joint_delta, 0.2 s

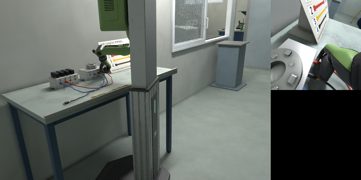R joints -10 27 101 -89 127, 368 -387 891, 37 12 -92, -39 -88 -27, 0, tips 13 38 102, 18 60 108, 7 45 63, -10 43 56. Torso joints 884. Base. Camera -479 1204 1343, 32 -89 -32, -95 -32 -4

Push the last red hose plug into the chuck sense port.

R524494480506483500t507517491i505476484m500500500r500500500
